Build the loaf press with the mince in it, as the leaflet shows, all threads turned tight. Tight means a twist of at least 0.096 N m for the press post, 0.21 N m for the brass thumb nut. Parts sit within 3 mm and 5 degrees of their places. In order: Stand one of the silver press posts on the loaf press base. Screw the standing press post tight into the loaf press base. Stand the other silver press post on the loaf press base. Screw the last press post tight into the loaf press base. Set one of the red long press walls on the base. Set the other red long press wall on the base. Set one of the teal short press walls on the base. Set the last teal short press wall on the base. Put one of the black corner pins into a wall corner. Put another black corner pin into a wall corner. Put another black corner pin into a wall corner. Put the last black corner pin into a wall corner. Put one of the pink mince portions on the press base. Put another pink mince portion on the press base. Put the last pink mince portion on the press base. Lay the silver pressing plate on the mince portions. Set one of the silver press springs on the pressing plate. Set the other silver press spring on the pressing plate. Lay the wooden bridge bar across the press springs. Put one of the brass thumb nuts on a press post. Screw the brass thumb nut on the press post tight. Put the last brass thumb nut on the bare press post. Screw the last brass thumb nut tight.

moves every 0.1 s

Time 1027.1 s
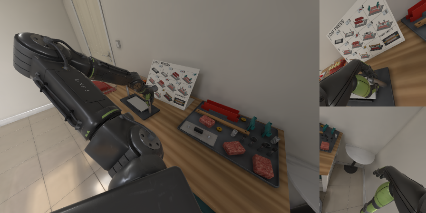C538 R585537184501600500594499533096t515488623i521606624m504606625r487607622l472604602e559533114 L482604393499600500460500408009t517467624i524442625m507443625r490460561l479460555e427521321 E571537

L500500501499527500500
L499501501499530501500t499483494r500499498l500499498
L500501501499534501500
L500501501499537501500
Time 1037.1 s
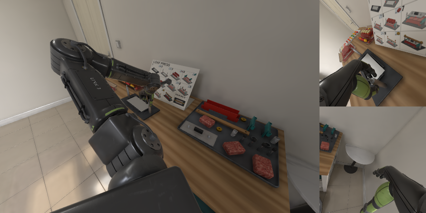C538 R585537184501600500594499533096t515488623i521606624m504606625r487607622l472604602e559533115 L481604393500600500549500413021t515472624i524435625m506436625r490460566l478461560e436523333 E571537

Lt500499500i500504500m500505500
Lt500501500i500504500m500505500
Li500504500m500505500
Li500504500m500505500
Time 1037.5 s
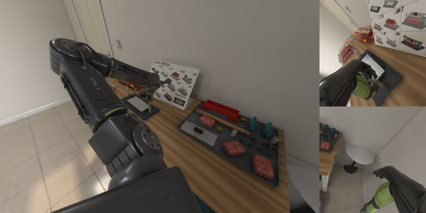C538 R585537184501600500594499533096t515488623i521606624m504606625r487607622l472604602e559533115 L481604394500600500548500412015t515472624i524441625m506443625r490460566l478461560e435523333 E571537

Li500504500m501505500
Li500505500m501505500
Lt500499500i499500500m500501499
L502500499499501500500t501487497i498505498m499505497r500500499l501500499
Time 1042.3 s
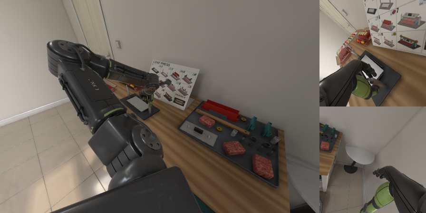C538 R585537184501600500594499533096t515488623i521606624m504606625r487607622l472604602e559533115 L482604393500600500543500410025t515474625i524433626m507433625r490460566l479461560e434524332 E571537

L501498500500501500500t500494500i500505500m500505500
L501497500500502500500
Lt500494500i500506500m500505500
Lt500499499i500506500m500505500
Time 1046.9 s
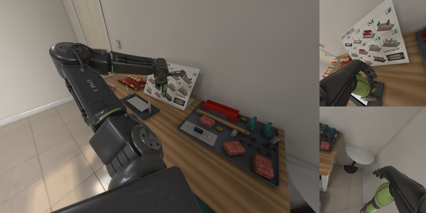C538 R585537184501600500594499533096t515488623i521606624m504606625r487607622l472604602e559533115 L505588393499600500490500400008t516461622i523439624m506438624r490460564l478461558e435525334 E571537

L560506498500511499500
L560507498500511499500
L560508498500511500500t500501500
L561509497501511500500
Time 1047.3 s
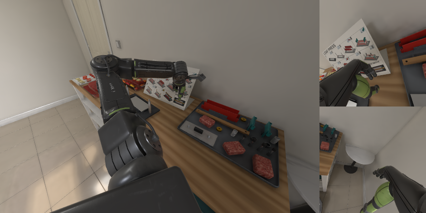C538 R585537184501600500594499533096t515488623i521606624m504606625r487607622l472604602e559533115 L533592392499600499472499404022t515472625i524435625m506435626r490460566l478461559e449536350 E571537

L559509498501511500500
L554509498500510499500
L552510498500510499500e551575514
L555509497500510499500e560558506
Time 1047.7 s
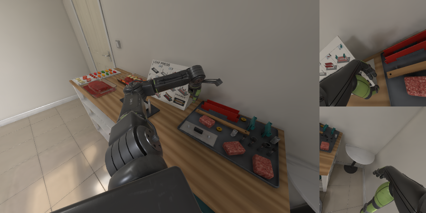C538 R585537184501600500594499533096t515488623i521606624m504606625r487607622l472604602e559533114 L557596392500600499458499409022t515472624i524435625m506435626r490460566l478461559e469567361 E571537

L560508496501511500500
L560510496501511500500
L559510496501511499500
L556510497501511499500
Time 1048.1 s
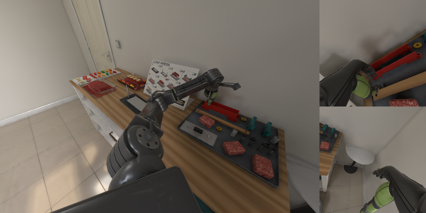C538 R585537184501600500594499533096t515488623i521606624m504606625r487607622l472604602e558533114 L579599391500600499445499416022t515472624i524435625m506435626r490460566l478461559e495580359 E571537

L552509497501510499500
L542507498500508499500
L529505499500506499500
L513502500501503499500
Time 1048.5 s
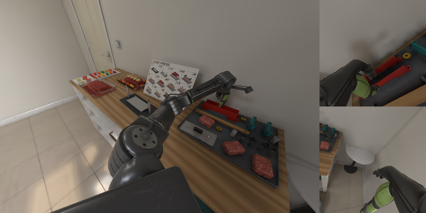C538 R585537184500600500594500533096t515488623i521606624m504606625r487607622l472604602e558533115 L598603391500600499435499424022t515472624i524435625m506435626r490460566l478461559e511582355 E571537

hold
hold
L499499499
hold
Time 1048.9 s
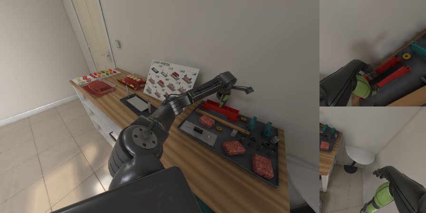C538 R585537184501600500594499533096t515488623i521606624m504606625r487607622l472604602e558533114 L598603391500600500435500424022t515472624i524435625m506435626r490460566l478461559e512582355 E571537

hold
L498499500
hold
hold
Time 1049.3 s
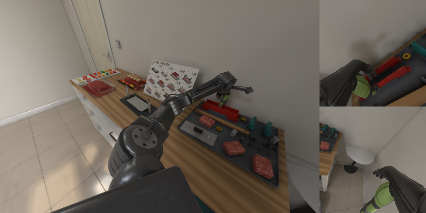C538 R585537184500600500594500533096t515488623i521606624m504606625r487607622l472604602e558533115 L598603391500600500435500424022t515472624i524435625m506435626r490460566l478461559e512582355 E571537

hold
hold
L499508500
L498517500500501500500t500494500i500505500m500506500
L498520500
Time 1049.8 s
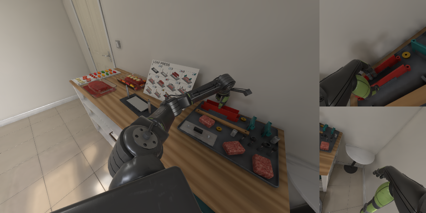C538 R585537184500600500594499533096t515488623i521606624m504606625r487607622l472604602e558533115 L598607391500600500434500425020t515471625i524436625m506436626r490460566l478461559e511583355 E571537

L498517499i500505500m500506500
L499510499t500495500i500505500m500506500
Lt500495500i500505500m500506500
L499499499t500495500i500505500m500506500
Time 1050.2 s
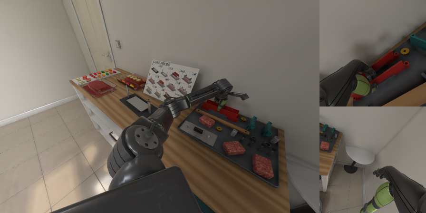C538 R585537184500600500594499533096t515488623i521606624m504606625r487607622l472604602e558533114 L598612391500600500434500425005t515463625i524443625m506444626r490460566l478461559e510586354 E571537

Lt500495500i500505500m500506500
Lt500500499i500505500m500501499
Lt500496498i499502499m500503498
Lt501491497i498502498m500505497r500500498l501500498
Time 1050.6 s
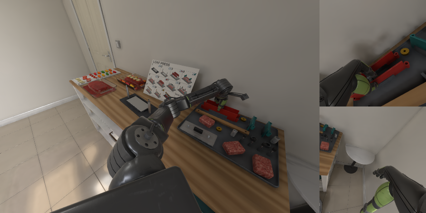C538 R585537184500600500594499533096t515488623i521606624m504606625r487607622l472604602e558533114 L598612391500600500434500425001t515463624i524446626m506446626r490460566l478461559e510586354 E571537

Lt501487496i498504498m499507497r500500497
Li499504498l501499497
Lr500500497
Lr500500497l501500498
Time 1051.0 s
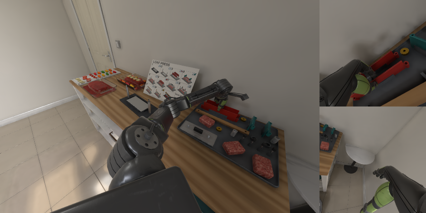C538 R585537184500600500594499533096t515488623i521606624m504606625r487607622l472604602e558533115 L598612391500600500434500425000t515461624i524446625m506446626r490460562l479460556e510586354 E571537

L498498501r500500497l500500498
hold
Lr500500497l500500498
hold
Lm500507496r500499498l500499498
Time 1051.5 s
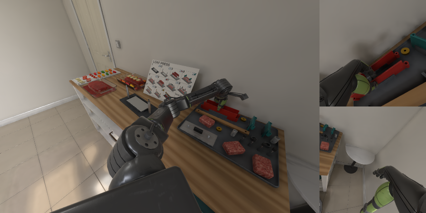C538 R585537184500600500594499533096t515488623i521606624m504606625r487607622l472604602e558533114 L598612391500600500434500425000t515461624i524446625m506446626r490460558l479460553e509586354 E571537

L499493499
L499484499
L500469499500500500500r499499499l500499499
L500454499
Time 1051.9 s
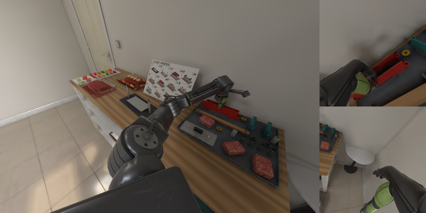C538 R585537184500600500594499533096t515488623i521606624m504606625r487607622l472604602e558533114 L597606391500600500434500425000t515461624i524446625m506446626r490459557l478459552e511583355 E571537

L496444500e510473504
L490438502r500499499l500500499
L479441506
L466450509
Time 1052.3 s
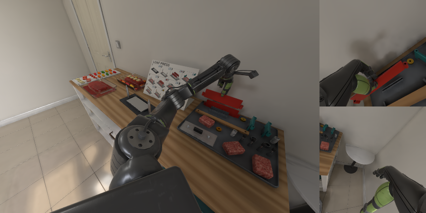C538 R585537184500600500594499533096t515488623i521606624m504606625r487607622l472604602e558533114 L593582392500600500434500425000t515461624i524445625m506447625r490458556l478458551e513573357 E571537

L453462512
L445475514499501500500
L440488516
L439496517
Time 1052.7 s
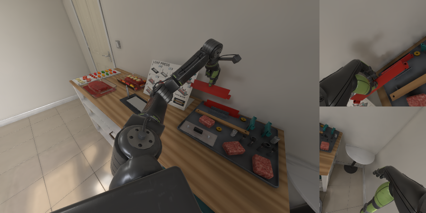C538 R585537184500600500594499533096t515488623i521606624m504606625r487607622l472604602e558533114 L571571398500600500433500426000t515461624i524445625m506447625r490458556l478458551e497569361 E571537

L439503517500501500500
L439507516500502500500
L441508515500502501500
L446507513e426441481
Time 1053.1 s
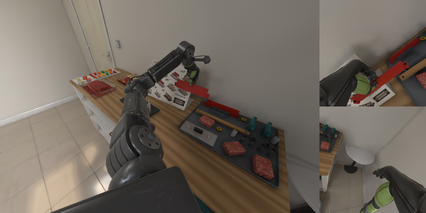C538 R585537184500600500594500533096t515488623i521606624m504606625r487607622l472604602e559533114 L545575405500600500432500427000t515461624i524445625m506447625r490458556l478458551e466560360 E571537

L449508511500501500500e442441475
L444512513
L442516515500501500500
L440518517t500489496m500505498r500499500
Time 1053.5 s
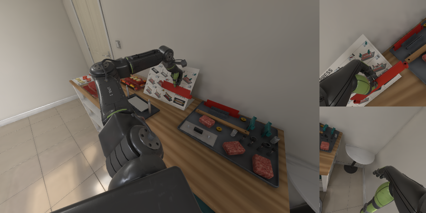C538 R585537184501600500594499533096t515488623i521606624m504606625r487607622l472604602e559533115 L522581411500600500431500428000t515461624i524445625m506447625r490458556l478458551e445541349 E571537

L441520516
L442520515499501500500
L443521514
L443522514500501501500
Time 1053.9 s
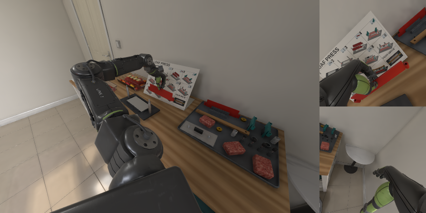C538 R585537184501600500594499533096t515488623i521606624m504606625r487607622l472604602e559533114 L497590418501600499430500429000t515461624i524445625m507446626r490457556l478458551e435541341 E571537

L444522514
L445522514500501501500
L449521512
L459518510500501501500
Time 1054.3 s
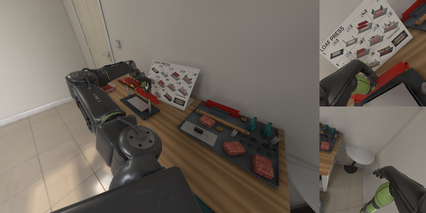C538 R585537184501600500594499533096t515488623i521606624m504606625r487607622l472604602e559533114 L473600424501600499429500430000t515461624i524445625m507446626r490457556l478458551e430547339 E571537

L471513507
L487506503500501501500
hold
L502498499
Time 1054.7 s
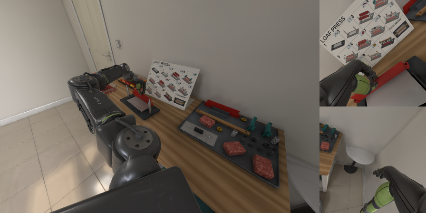C538 R585537184501600500594499533096t515488623i521606624m504606625r487607622l472604602e559534114 L466604427500600500428500431000t515461624i524445625m507446626r490457556l478458551e430551339 E571537

hold
hold
hold
L502498499
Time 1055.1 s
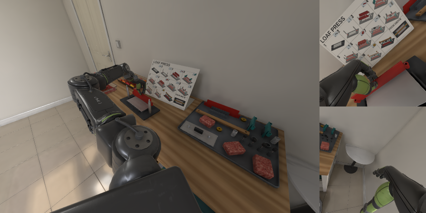C538 R585537184501600500594499533096t515488623i521606624m504606625r487607622l472604602e559533114 L465604427500600500428500431000t515461624i524445625m507446626r490457556l478458551e430550339 E571537

L503498499
hold
hold
Lm499506497
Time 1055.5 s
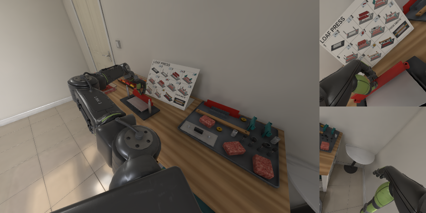C538 R585537184501600500594499533096t515488623i521606624m504606625r487607622l472604602e559533114 L466604427500600500428500431000t515461624i524445625m507446626r490457556l478458551e430550339 E571537

L503499499502503498500
L504501498503505495500
L503504498
L501505499501501499500
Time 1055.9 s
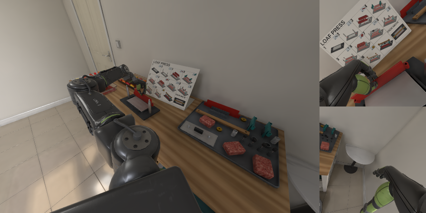C538 R585537184501600500594499533096t515488623i521606624m504606625r487607622l472604602e559533114 L467605426505600502425505434000t515461624i524445625m507446625r490457556l478458551e429553338 E571537

L503503501
L504500502
L503502501
L502505499
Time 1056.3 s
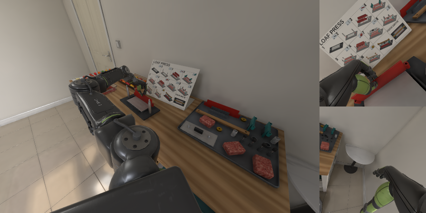C538 R585537184501600500594499533096t515488623i521606624m504606625r487607622l472604602e559533114 L467607427505600503425505434000t515460624i524445625m507446625r490457556l478458551e430554339 E571537

L501507499
L500509498
L500508499
hold
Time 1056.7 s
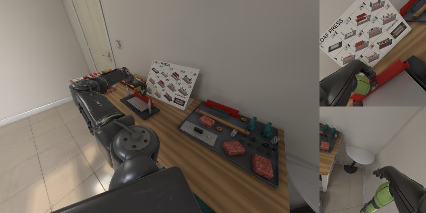C538 R585537184501600500594499533096t515488623i521606624m504606625r487607622l472604602e559533115 L467608427505600503425506434000t515460624i524445625m507446625r490457556l478458551e430555340 E571537

hold
hold
L500502499501501499500
L500500498504501497500
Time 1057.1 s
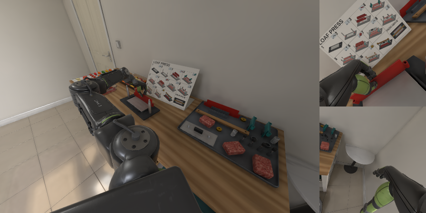C538 R585537184501600500594499533096t515488623i521606624m504606625r487607622l472604602e559533115 L467608427507600505425508435000t515460624i524445625m507446625r490457556l478458551e429555339 E571537

L500498498506500496500
L500497498504500497500
hold
L501497498
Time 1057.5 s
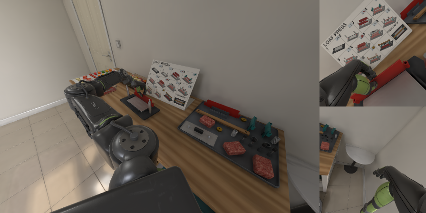C538 R585537184501600500594499533096t515488623i521606624m504606625r487607622l472604602e559533114 L467608427510599509425514435000t515460624i524445625m507446626r490457556l478458551e427557336 E571537

L500497497
L500499497
L500500499
L502500501
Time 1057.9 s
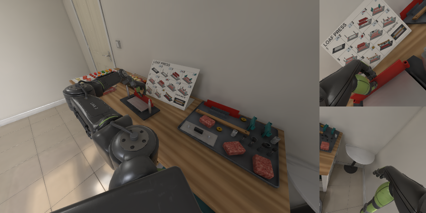C538 R585537184501600500594499533096t515488623i521606624m504606625r487607622l472604602e559533114 L467608426510599509425514435000t515460624i524445625m507446626r490457556l478458551e426557335 E571537

L504499502
L504501501
L502504500
L501504499
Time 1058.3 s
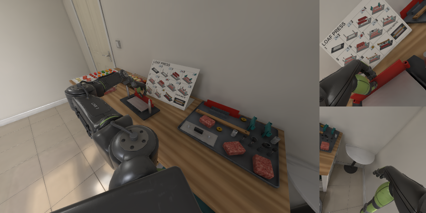C538 R585537184501600500594499533096t515488623i521606624m504606625r487607622l472604602e559533114 L467610427510599509425513435000t515460624i524445625m507446626r490457556l478458551e427557336 E571537

L501504499
L501503499
L501501499
hold
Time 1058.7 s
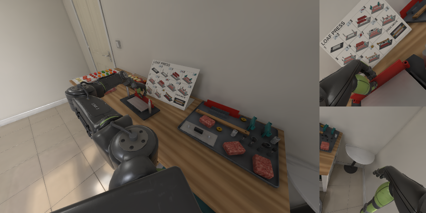C538 R585537184501600500594499533096t515488623i521606624m504606625r487607622l472604602e559533115 L467611427510599509425514435000t515460624i524445625m507446626r490457556l478458551e427558336 E571537

L501501499
hold
L501499500
Lt502490497m499507497
hold
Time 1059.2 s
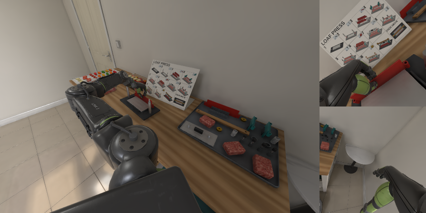C538 R585537184501600500594499533096t515488623i521606624m504606625r487607622l472604602e559533115 L467611427510599509425514435000t515460624i524445625m507446626r490457556l478458551e427558336 E571537

hold
Lt501492497i499504499m499506497
Lt500497499i500501500m500502499
Lt500501500i500499500m500499500
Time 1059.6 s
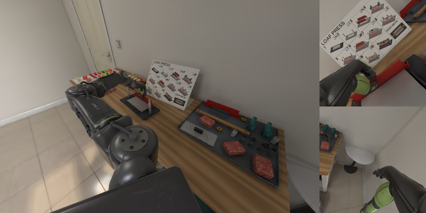C538 R585537184501600500594499533096t515488623i521606624m504606625r487607622l472604602e559533115 L467611427510599509425514435000t515461624i524445625m506446626r490457556l478458551e427558336 E571537

Lt500503500i500497500m500497500
Lt500505500i500495500m500495500
Lt500509500i500492500m500491500r500500503l500501501
Lt500506500i500495500m500493500r500501504l501502505
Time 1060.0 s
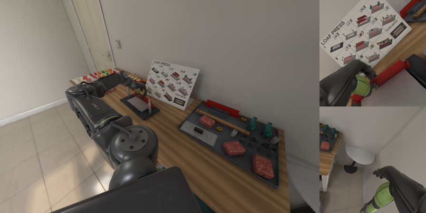C538 R585537184501600500594499533096t515488623i521606624m504606625r487607622l472604602e559533114 L467611427510599509425514435011t515466624i524440625m506440626r490457557l478459551e427558336 E571537

Lr500504505l501501504
L502497499t500503500i500497500m500497499r500502505l500501503
L501488499r500500504l501502503
L502477499i500498500r500499503
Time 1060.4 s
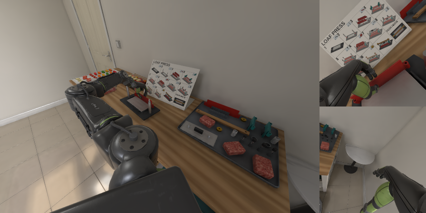C538 R585537184501600500594499533096t515488623i521606624m504606625r487607622l472604602e559533114 L467610427510599509425514435020t515470624i524436625m506435625r490460562l478460555e427557336 E571537

L510469497r500500502l501501502
L522466495500499501500r500500502l500500501
L537469493r500500502
L550475491499499501500l500499501
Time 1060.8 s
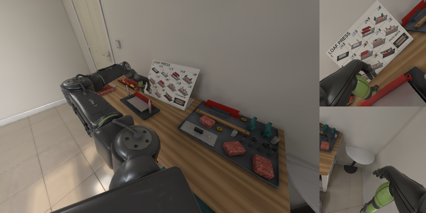C538 R585537184501600500594499533096t515488623i521606624m504606625r487607622l472604602e559533114 L475596425509599509426513434022t515472624i524435625m506434625r490459566l479462558e427550336 E571537

L558480490499499501500
L560484489499498501500l500499501
L560487489
L560489488499499500500
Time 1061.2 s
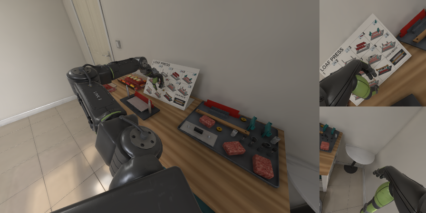C538 R585537184501600500594499533096t515488623i521606624m504606625r487607622l472604602e559533114 L500589420507599507427510432022t515472624i524435625m506434625r490459566l479461559e434543341 E571537

L560490488499499501500
L560491489499498501500
L561492489499498500500
L560494488499498500500
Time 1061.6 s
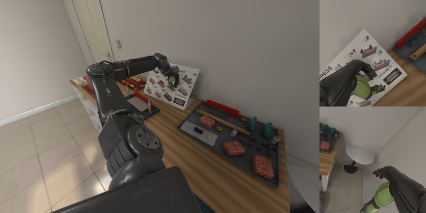C538 R585537184501600500594499533096t515488623i521606624m504606625r487607622l472604602e559533114 L522586416505600506428508431022t515472624i524435625m506434625r490459566l479461559e446543350 E571537

L561495487499498501500
L560496488499498501500
L560497488499498501500
L560499488499498501500
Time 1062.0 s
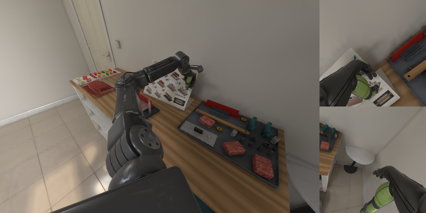C538 R585537184501600500594499533096t515488623i521606624m504606625r487607622l472604602e559533114 L550584411503600504430505428022t515472624i524435625m506434625r490459566l479461559e467560360 E571537

L560500488499498501500
L560501487e565520500
L560502486500499501500e562509495
L559504487500499501500e560503491
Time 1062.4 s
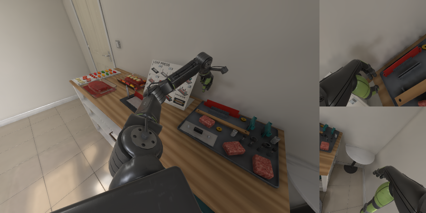C538 R585537184501600500594499533096t515488623i521606624m504606625r487607622l472604602e558533114 L576585406502600502432502427022t515472624i524435625m506434625r490459566l479461559e495571361 E571537

L558509487499498501500e558500487
L555515488
L548524490500499501500
L539531492
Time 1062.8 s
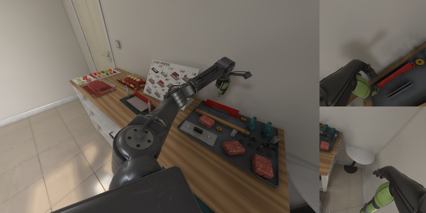C538 R585537184500600500594499533096t515488623i521606624m504606625r487607622l472604602e558533115 L599591401500600500434500425022t515472624i524435625m506434625r490459566l479461559e518571355 E571537

L524534495
L508531498
L500520500
hold
